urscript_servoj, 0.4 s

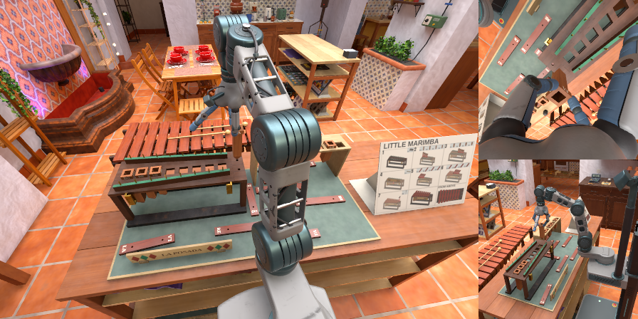R joints -8 -5 6 68 -1 106 13, 545 96 366, 0 0 -100, 100 0 0, 33, tips 0 -12 157, 126 0 136, 0 40 157, -126 0 136. Torso joints 586. Base. Head -8 43. Camera 22 152 723, 73 -10 -68, -14 -99 0
servoj([-0.1407, -0.0809, 0.1053, 1.1878, -0.0136, 1.8469, 0.2352])
rq_move(202)
set_thumb([0.000, -0.012, 0.157])
set_index([0.126, 0.000, 0.136])
set_middle([0.000, 0.040, 0.157])
set_ring([-0.126, 0.000, 0.136])
set_torso([0.586])
set_base([0.000, 0.000, 0.0000])
set_head([-0.1383, 0.7488])

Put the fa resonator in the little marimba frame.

servoj([-0.3066, -0.1124, 0.2176, 1.0460, -0.0003, 1.8791, 0.4182])
rq_move(225)
set_thumb([0.000, -0.006, 0.155])
set_middle([0.000, 0.028, 0.154])
set_base([0.000, 0.000, -0.0003])
